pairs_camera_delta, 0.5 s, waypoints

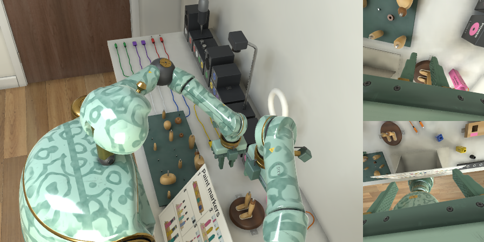R 193 171 1045, -4 69 72, 34 69 -64, 110. L 159 154 1496, -3 69 72, 97 -17 20, 27. Base. Camera 1322, 4 -69 -72

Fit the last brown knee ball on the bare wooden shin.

R: position x=+0 y=+0 z=+0 rotation rx=-0.1 ry=+0.0 rz=+0.0 | L: position x=-103 y=-104 z=+123 rotation rx=+0.1 ry=-0.2 rz=+0.2 | base forward=+0 left=+0 turn_left=+0.0
